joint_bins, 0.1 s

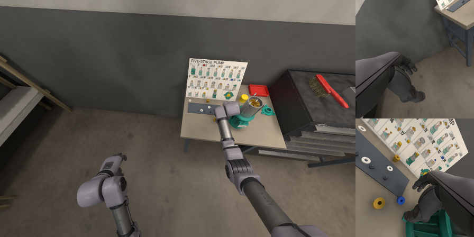R joints 31 9 61 -14 -59 14, 635 -418 836, -7 -22 -97, 95 -30 0, 66, tips 15 7 124, 24 87 125, 5 90 125, -11 40 66, -27 37 60. L joints -15 -8 140 -7 -88 -9, 346 262 915, -1 6 -100, -100 2 1, 59, tips 15 -10 125, 24 -84 126, 5 -84 125, -14 -85 122, -36 -84 109. Torso joints 478. Base. Camera 225 -9 1574, 48 -7 -87, -14 -99 0

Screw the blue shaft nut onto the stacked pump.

130 127 120 125 132 139 125 128 130 128 128 125 128 128 125 128 128 128 128 128 128 128 128 128 128 128 128 128 159 128 128 128 128 128 128 128 128 128 128 128 128 128 128 128 128 128 128 128
